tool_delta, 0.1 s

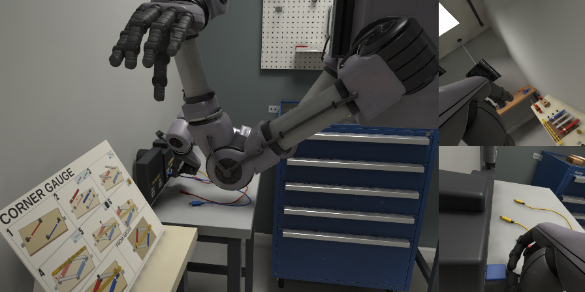R -148 528 1208, -36 93 9, 55 14 82, 0, tips 15 36 108, 21 53 108, 5 43 69, -11 40 62, -27 38 56. L -100 73 497, -20 85 -49, 20 52 83, 96, tips 15 12 123, 26 -105 124, 5 -106 125, -16 -106 122, -40 -102 103. Base. Camera 571, 0 32 95, 100 0 0

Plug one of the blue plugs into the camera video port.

R498502500500500500506t501496500i501508501m500500505r500500504l500500502 L500500500 B500500500
